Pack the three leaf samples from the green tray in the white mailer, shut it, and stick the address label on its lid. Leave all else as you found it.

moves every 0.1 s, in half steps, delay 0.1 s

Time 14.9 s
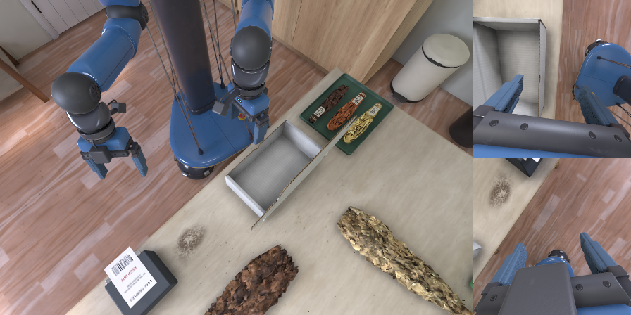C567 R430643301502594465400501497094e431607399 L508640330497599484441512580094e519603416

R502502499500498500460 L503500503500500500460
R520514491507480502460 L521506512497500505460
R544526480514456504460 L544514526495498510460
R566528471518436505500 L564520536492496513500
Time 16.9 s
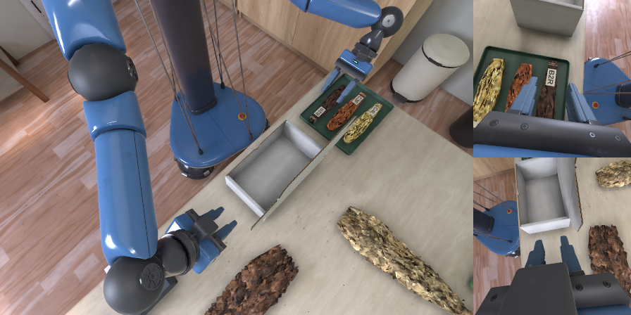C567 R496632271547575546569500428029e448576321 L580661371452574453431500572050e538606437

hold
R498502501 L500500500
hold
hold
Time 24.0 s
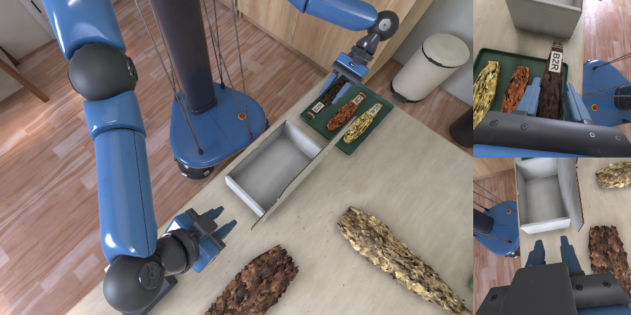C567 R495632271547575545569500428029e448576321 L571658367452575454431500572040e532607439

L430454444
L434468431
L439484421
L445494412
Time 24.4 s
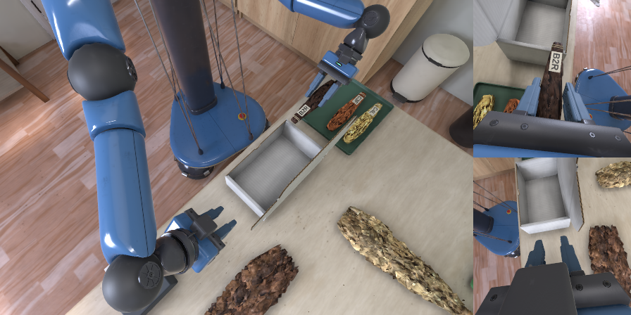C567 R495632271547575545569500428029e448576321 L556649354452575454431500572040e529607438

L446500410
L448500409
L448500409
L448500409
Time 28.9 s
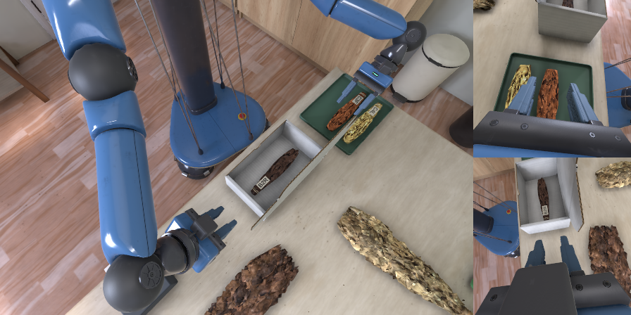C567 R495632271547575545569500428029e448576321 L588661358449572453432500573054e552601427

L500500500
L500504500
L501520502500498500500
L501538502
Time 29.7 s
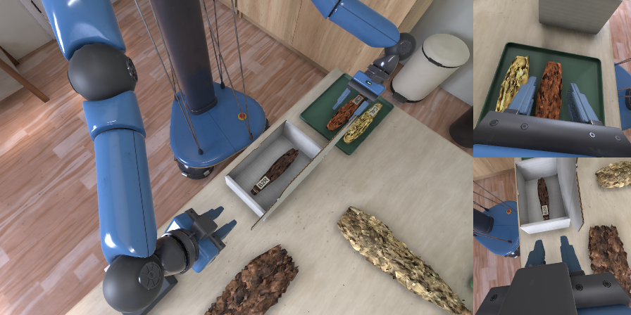C567 R495632271547575545569500428029e448576321 L588672358450572452431500573054e554600425

L501512502
hold
hold
L498500501500500500487
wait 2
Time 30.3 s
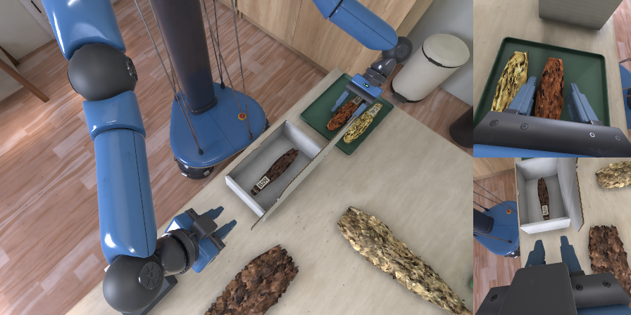C567 R495632271547575545569500428029e448576321 L588673359450572452431500573054e555599425

hold
hold
hold
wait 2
L496472495
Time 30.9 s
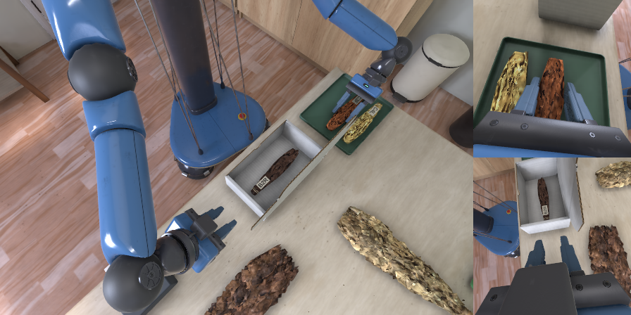C567 R495632271547575545569500428029e448576321 L588673359450572452431500573043e555599425

L486444490
L461436477
L437438461
L426440450
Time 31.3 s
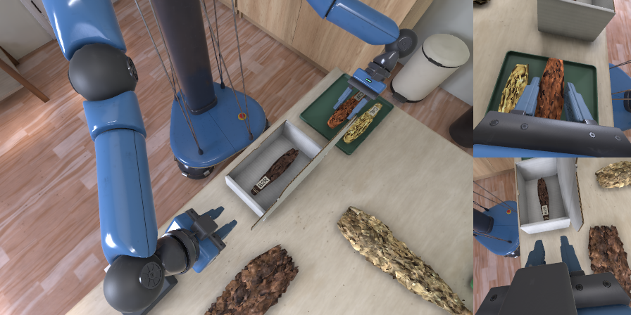C567 R496632271547575545569500428029e448576321 L583662355450572452431500572043e546603428

L422444447
L422452445
L421462441
L421476435
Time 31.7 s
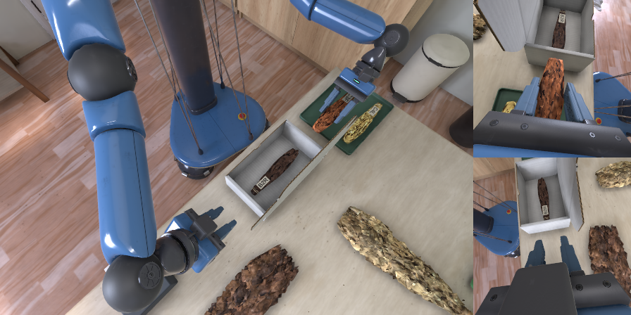C567 R495632271547575545569500428029e448576321 L565651343450572452431500573043e538605428

L421488429
L422496426
L422500426
L422500426
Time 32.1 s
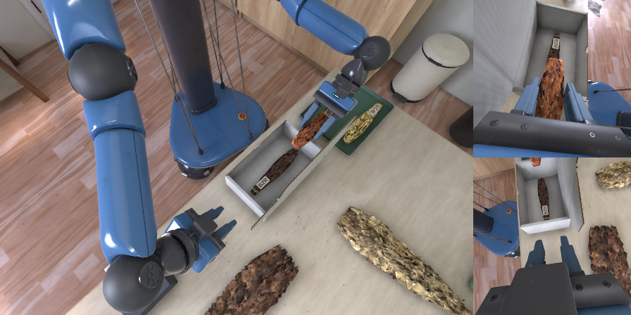C567 R495632271547575545569500428029e448576321 L548649328450572453431500573043e535604423

L424498425
L425500427
L425500429
L437500440500498500500
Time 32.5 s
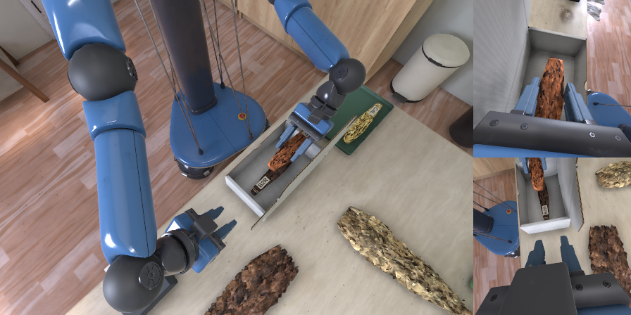C567 R495632271547575545569500428029e448576321 L530649312450572452431500573043e533602414

L455500456
L478500476
hold
hold
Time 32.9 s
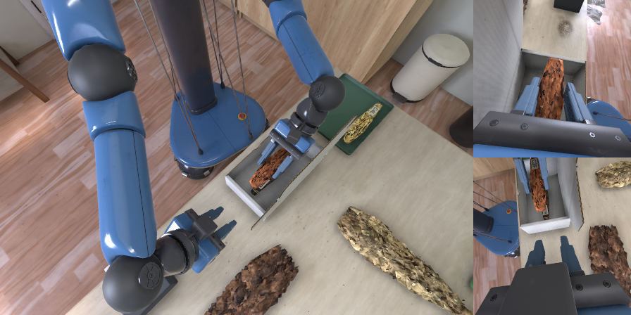C567 R495632271548575545569500428029e448576321 L522649304450572452431500572043e531600409

L501500502
L500504500
L500526500
L500552500
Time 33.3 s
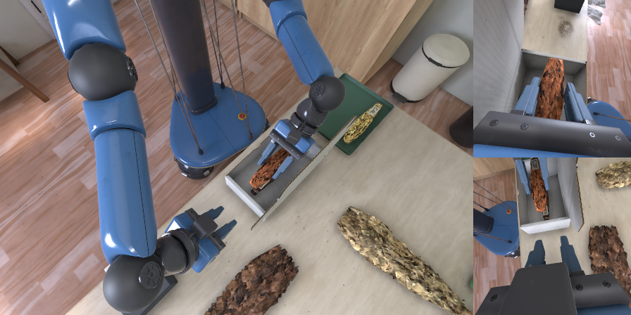C567 R495632271547575545569500428029e448576321 L522649304450572452431500572043e531600409

L500570500
L503574501
L501562502
L501544502500500500515
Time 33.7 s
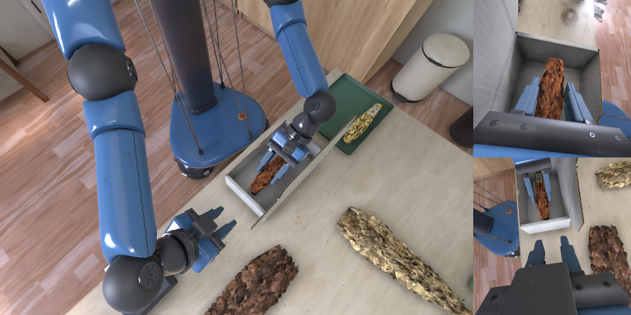C567 R495632271547575545569500428029e448576321 L522665304450572452431500572043e532598405

L500520500
hold
hold
hold
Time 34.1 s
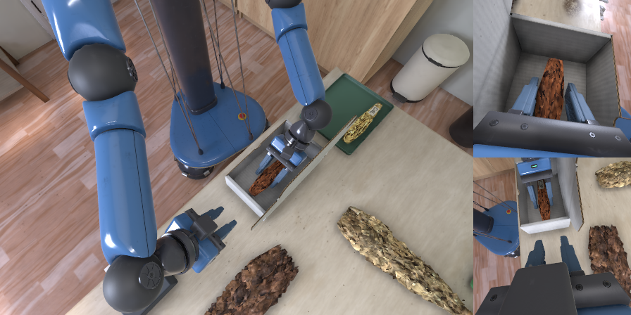C567 R495632271547575545569500428029e448576321 L522669304450572452431500572058e533597404

hold
L500500500
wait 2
L510472512
L526446523
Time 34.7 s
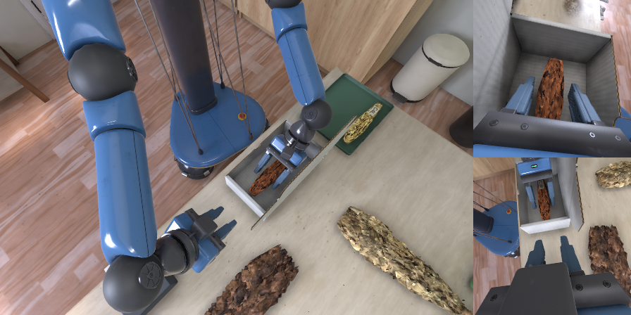C567 R495632271547575545569500428029e448576321 L522669304450572452431500572058e533598406

L549446541
L566456557
L577462564
L579466565
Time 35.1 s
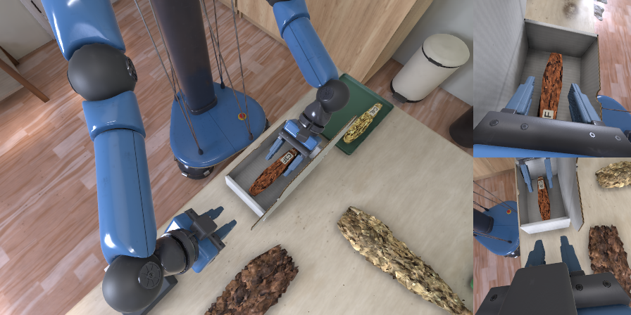C567 R495632271548575545569500428029e448576321 L534657314450572452431500572058e535602416

L581472569501500497500
L579480571503500497500
L578490576506500494500
L578500576508500491492
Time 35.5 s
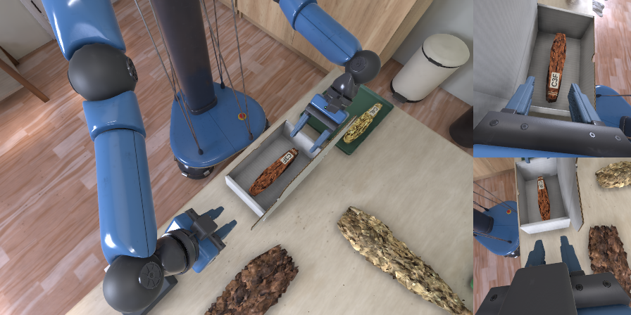C567 R495632271548575545569500428029e448576321 L552652329451573453430500572058e537604424

L583506570508500493500
L590512560506502494500
L597518543505502496500
L601526527
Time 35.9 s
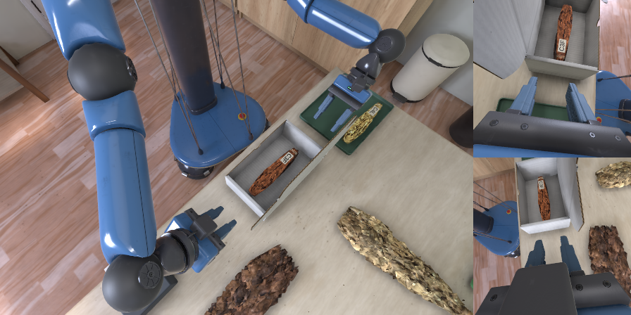C567 R495632271548575545569500428029e448576321 L571653342455578456431501572050e543603425

L604528517
L601528514
L583522511
L561514508
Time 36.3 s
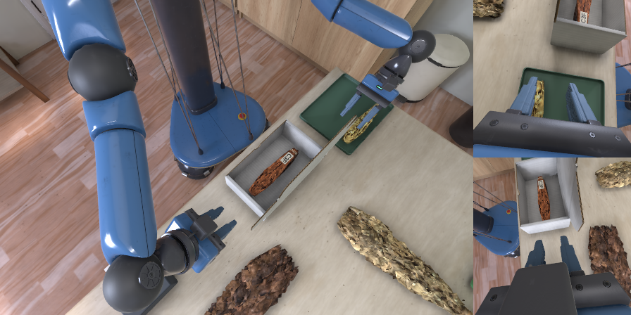C567 R495632271547575545569500428029e448576321 L593660346455578457431500572050e559596418

L533506504
L511502501
hold
hold
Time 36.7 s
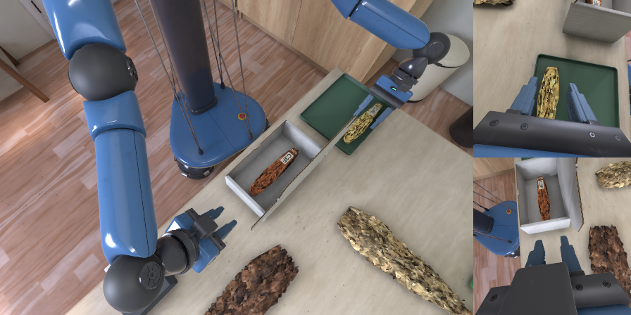C567 R495632271547575545569500428029e448576321 L599661346455578457431500572050e563593416

hold
hold
L499520503503500497500
L499540503505500494500
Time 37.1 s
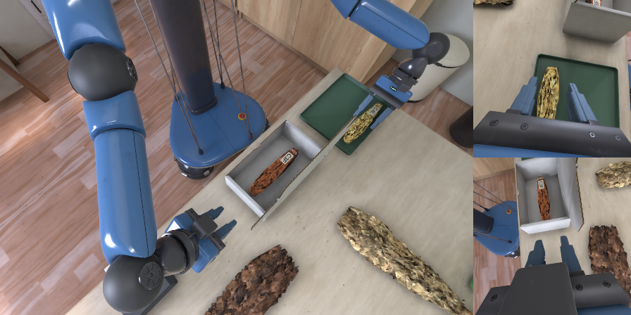C567 R495632271547575545569500428029e448576321 L599663347456579458431500572050e563593416

L500546500
L502540499501500497500
L502532499
L500524500
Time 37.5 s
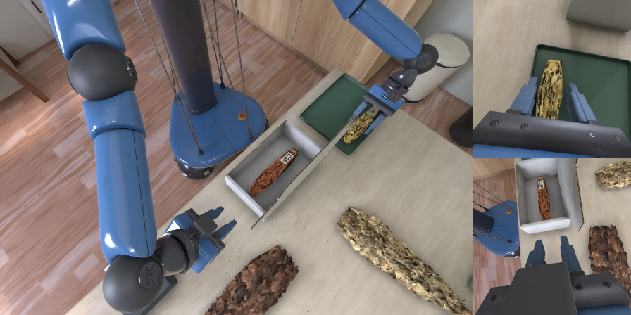C567 R495632271547575545569500428029e448576321 L599672347457581459431500572050e566590413

L500512500
hold
hold
L500500500500500500490
hold
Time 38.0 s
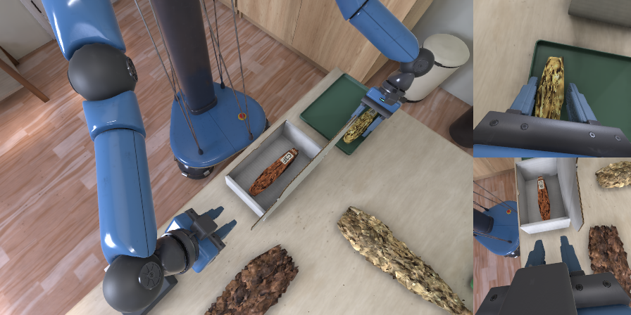C567 R495632271548575545569500428029e448576321 L599674347457581459431500572050e567589412

hold
hold
hold
hold
hold
